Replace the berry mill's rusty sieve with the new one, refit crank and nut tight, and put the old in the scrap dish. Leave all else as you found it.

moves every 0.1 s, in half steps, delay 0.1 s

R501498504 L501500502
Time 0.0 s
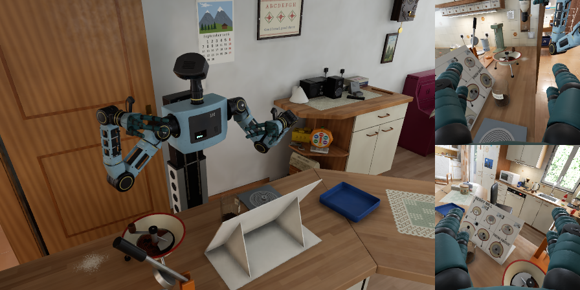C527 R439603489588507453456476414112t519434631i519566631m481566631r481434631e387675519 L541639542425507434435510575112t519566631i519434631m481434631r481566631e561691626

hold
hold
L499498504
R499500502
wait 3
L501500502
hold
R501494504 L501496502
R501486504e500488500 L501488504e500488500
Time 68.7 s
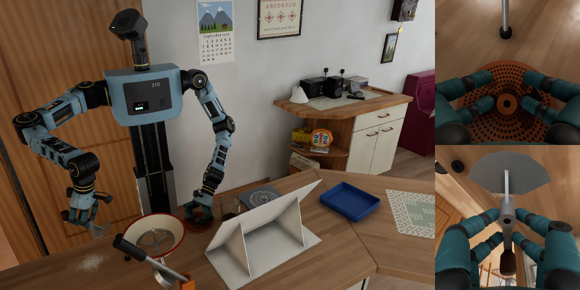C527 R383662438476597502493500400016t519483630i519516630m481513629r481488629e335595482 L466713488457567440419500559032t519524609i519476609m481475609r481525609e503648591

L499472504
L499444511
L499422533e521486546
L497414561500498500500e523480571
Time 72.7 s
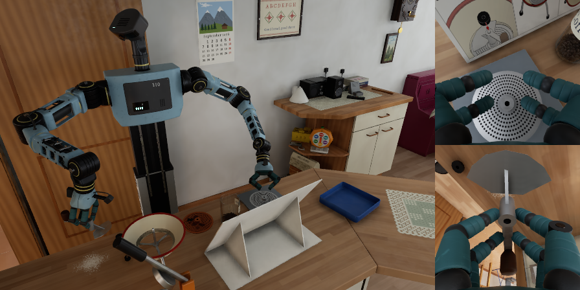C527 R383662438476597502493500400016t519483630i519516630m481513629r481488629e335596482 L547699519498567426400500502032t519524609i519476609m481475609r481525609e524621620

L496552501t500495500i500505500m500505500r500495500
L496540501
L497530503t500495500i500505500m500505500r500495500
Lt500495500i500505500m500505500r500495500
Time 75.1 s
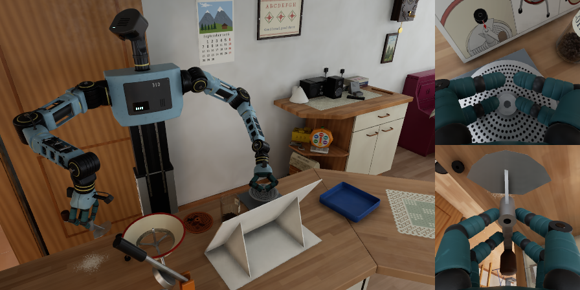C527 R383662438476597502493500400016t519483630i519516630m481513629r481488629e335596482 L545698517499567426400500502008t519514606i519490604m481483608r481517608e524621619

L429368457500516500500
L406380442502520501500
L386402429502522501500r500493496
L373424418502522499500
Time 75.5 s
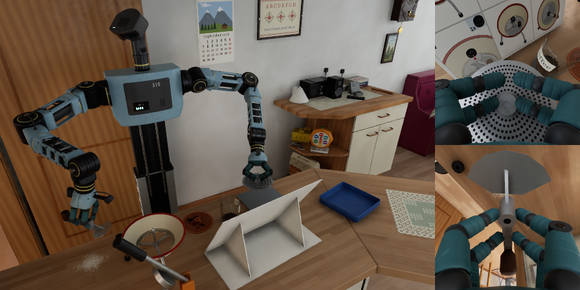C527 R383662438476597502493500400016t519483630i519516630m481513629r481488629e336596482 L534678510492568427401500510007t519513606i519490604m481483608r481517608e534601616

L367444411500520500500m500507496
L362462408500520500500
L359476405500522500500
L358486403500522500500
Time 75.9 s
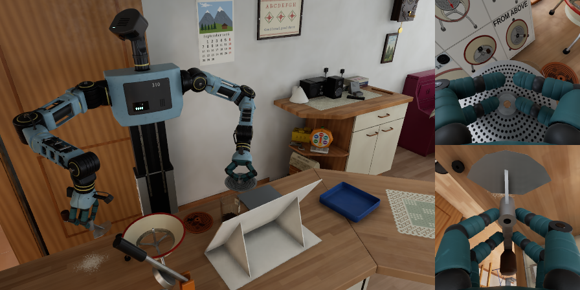C527 R383662438476597502493500400016t519483630i519516630m481513629r481488629e335595482 L514670496485569429402500521007t519513606i519490604m481483608r481517608e530616612

L357490403498522501500
L357494403498522501500
L355494406498522501500
L357496405498522501500e430556376
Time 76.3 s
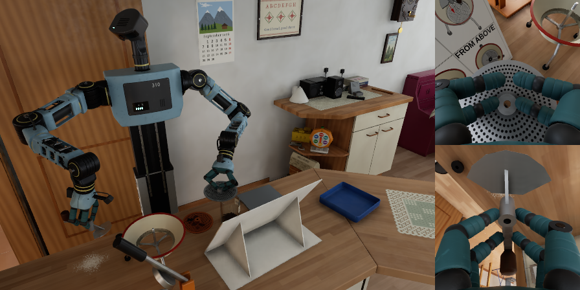C527 R383662438476597502493500400016t519483630i519516630m481513629r481488629e335595482 L491669479476568431405500532007t519513606i519490604m481483608r481517608e522633595

L358496407498522501500e424542375
L358498407498522501500e420528376
L358498407498522501500e418514379
L358498407498520501500e414502380
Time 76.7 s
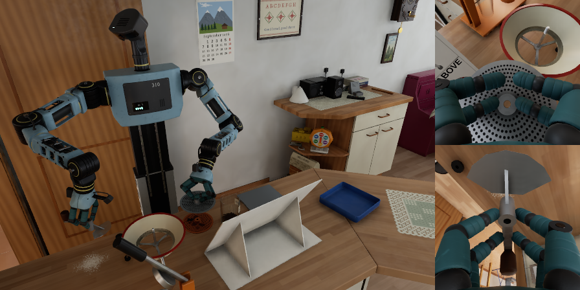C527 R383662438476597502493500400016t519483630i519516630m481513629r481488629e335595482 L469669463468568434410500544007t519513606i519490604m481483608r481517608e511641575

L360498409499520502500e411490383
L365498414498518501500e409480392
L378500423498514501500e410474404
L399502438498508501500
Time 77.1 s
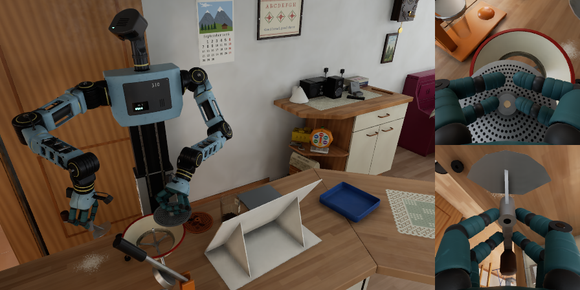C527 R382662437476597502493500400016t519483630i519516630m481513629r481488629e335595482 L447669448461567438415500553007t519513606i519490604m481483608r481517608e498640556

L426506453
L449512470
L471520483
L483522492
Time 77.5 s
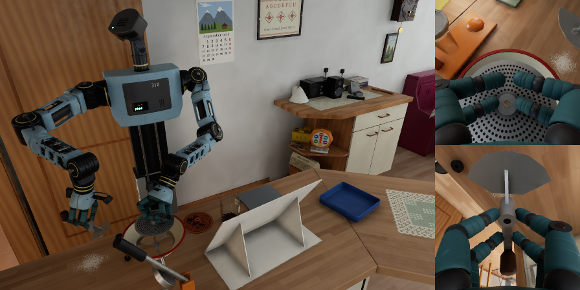C527 R382662437476597502493500400016t519483630i519516630m481513629r481488629e335595482 L434670440459567438417500556007t519513606i519490604m481483608r481517608e487636545

hold
Ri500483493m500485493
hold
hold
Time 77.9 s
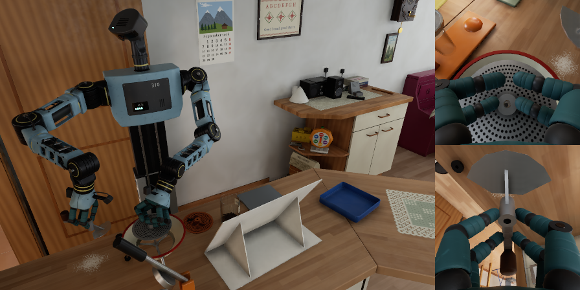C527 R382662438476597502493500400016t519483630i519516630m481513629r481488629e335595482 L432672438459567438417500555007t519513606i519490604m481483608r481517608e484636544

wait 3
L505498503
L505498505
hold
hold
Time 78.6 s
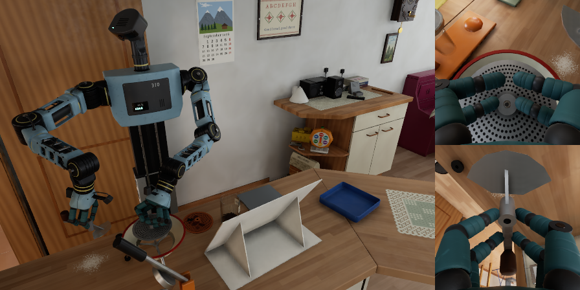C527 R382662438476597502493500400016t519483630i519516630m481513629r481488629e335595482 L433673438459567438417500555007t519513606i519490604m481483608r481517608e484636544

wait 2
L501500504
L501502504
L501506504
L501510504
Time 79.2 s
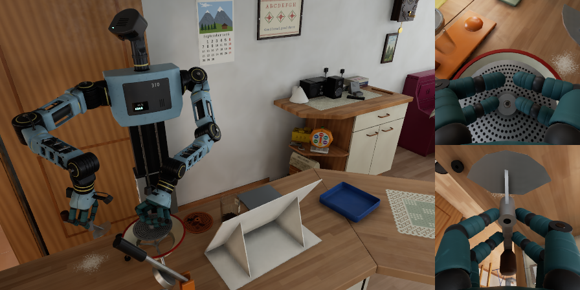C527 R382662438476597502493500400016t519483630i519516630m481513629r481488629e335595482 L433673439459567438417500555007t519513606i519490604m481483608r481517608e484636544

L501512504
L501512504
L501510504
L501510504
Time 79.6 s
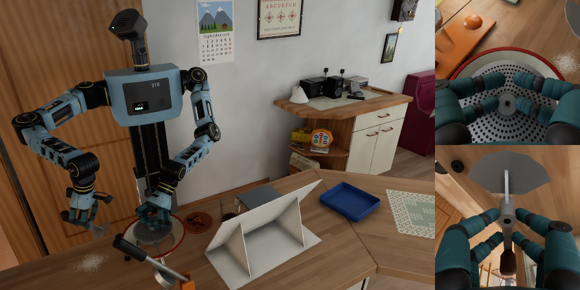C527 R382662438476597502493500400016t519483630i519516630m481513629r481488629e335595482 L433675438459567438417500555007t519513606i519490604m481483608r481517608e484636544

L501512504
L501512504
L501512504
L501510504
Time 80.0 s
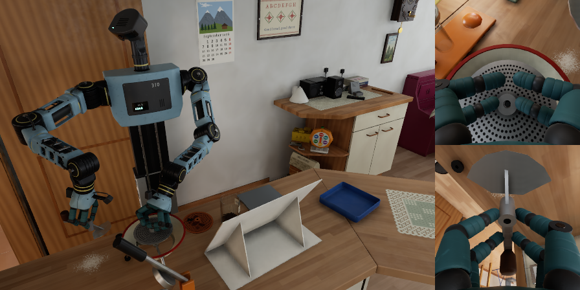C527 R382662438476597502493500400016t519483630i519516630m481513629r481488629e335595482 L433677438459567438417500555007t519513606i519490604m481483608r481517608e483636544

L501510504
L501510504
L502508506
hold
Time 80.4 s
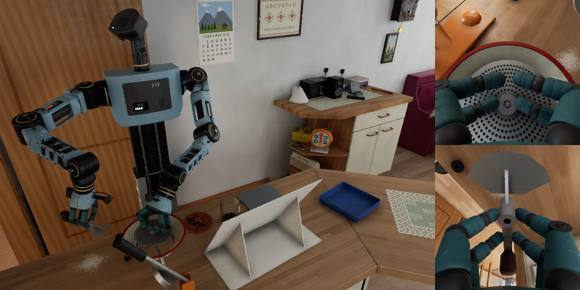C527 R382662438476597502493500400016t519483630i519516630m481513629r481488629e335595482 L433679438459567438417500555007t519513606i519490604m481483608r481517608e483636545

hold
hold
L501518504
L501538504
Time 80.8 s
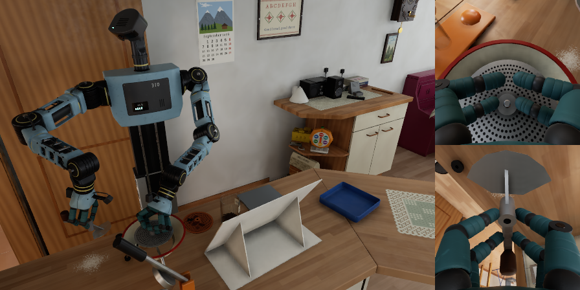C527 R382662437476597502493500400016t519483630i519516630m481513629r481488629e335595482 L433680439459567438417500555007t519513606i519490604m481483608r481517608e483637545

L501556504
L503560503
L503552503
L501538504r500494496
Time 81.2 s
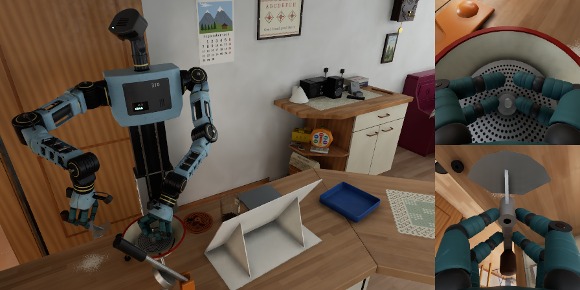C527 R382662438476597502493500400016t519483630i519516630m481513629r481488629e335595482 L433689438459567438417500555007t519513606i519490604m481483608r481517608e481637544

L502520506t500503501i500496502m500504498r500497498
L502508506t500507502i500490504m500498500r500503500
Lt500510503i500486504m500494501r500507501
Lt500509502m500493501r500507501
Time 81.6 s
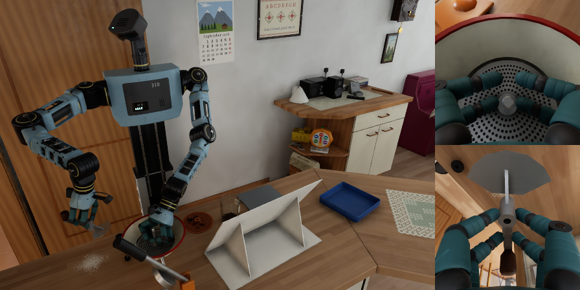C527 R382662438476597502493500400016t519483630i519516630m481513629r481488629e335595482 L433693438459567438417500555016t519517607i519485607m481482608r481519608e479636544

Li500493502m500494501
hold
Lm500499500
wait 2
L501474504
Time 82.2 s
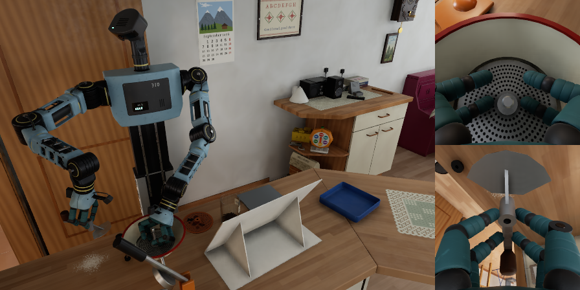C527 R382662438476597502493500400016t519483630i519516630m481513629r481488629e335595482 L433693438459567438417500555032t519525609i519476609m481475609r481525609e479636544

L501446504e514502505
L503414505e522502506
R505496505 L506398509
R524498506 L514402523
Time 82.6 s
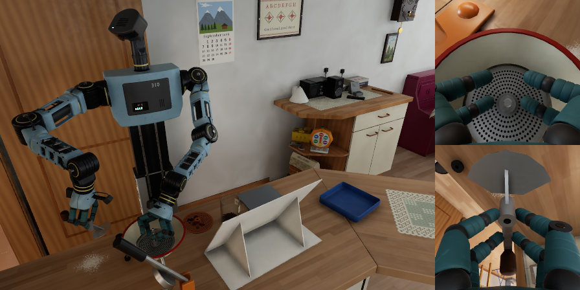C527 R382662437476597502493500400016t519483630i519516630m481513629r481488629e335595482 L433685439459567438417500555033t519525609i519476609m481476609r481525609e481637545

R550498510 L527420540
R582500513501500502500 L544452565500502500500
R610500516 L557484584
R631502519499502504500 L570516601501504502500
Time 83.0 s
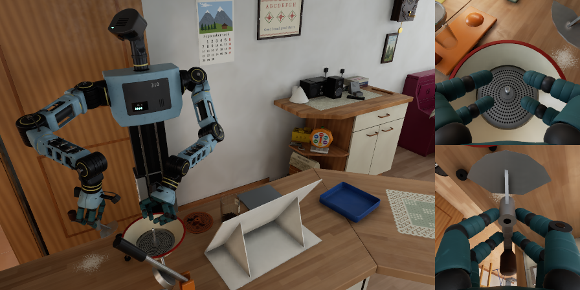C527 R390663438476597502493500400016t519483630i519516630m481513629r481488629e340596481 L437673445459567438417501555033t519525609i519476609m481476609r481525609e488639549

R644502522e624508477 L575540613501504502500e571532603
R647502523499502502500 L579558618
R642502522499502502500 L579570618500504500500
R624504521 L577576618500506500500
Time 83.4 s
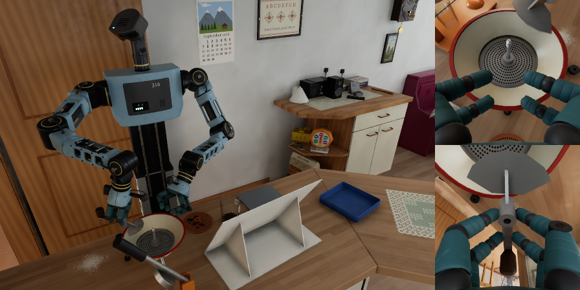C527 R413663441473596503491501400016t519483630i519516630m481513629r481488629e358598477 L449678462458567438417500556033t519525609i519476609m481476609r481525609e500644564

R604506516499500502500 L576578616
R576508513 L570574608
R554512508 L562566595
R533516506 L549554574500502500500
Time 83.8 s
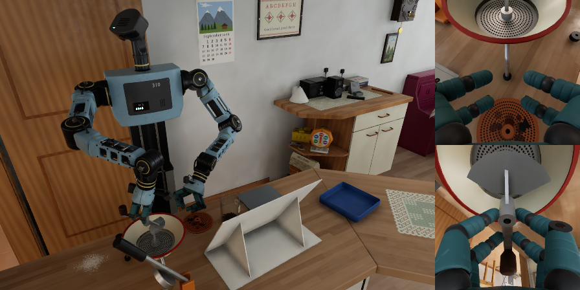C527 R429665444472596503491500400016t519483630i519516630m481513629r481488629e376600478 L461690479457566439418500558033t519525609i519476609m481476609r481525609e510643582

R520520505 L533540555
R509516504 L519524532
L509512518
hold
